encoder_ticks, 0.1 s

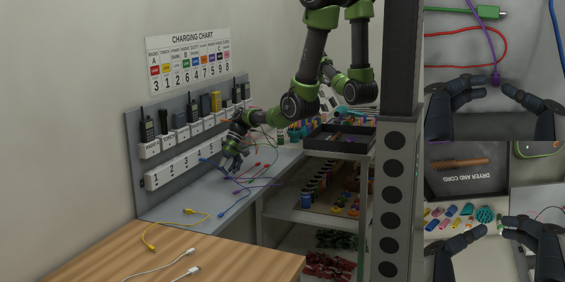R joints 44 -12 126 -20 -77 -131, 338 -489 218, 23 1 -97, 0 100 1, 21, tips 0 -19 129, 12 19 131, -12 19 131. L joints -29 11 68 -40 -86 -63, 510 63 24, 15 -5 -99, 20 98 -2, 21, tips 0 19 129, 12 -19 131, -12 -18 131. Torso joints 816. Base. Camera -281 1555 646, 48 -83 -27, -87 -49 -6
2548,1908,3481,1817,1169,555,21,0,-19,129,12,19,131,-12,19,131,1713,2171,2827,1598,1068,1329,21,0,19,129,12,-19,131,-12,-18,131,816,0,0,2048

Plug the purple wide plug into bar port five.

2548,1908,3481,1817,1169,555,21,0,-19,129,12,19,130,-12,19,131,1716,2182,2797,1601,1087,1308,20,0,19,129,12,-19,131,-12,-19,130,816,0,0,2048
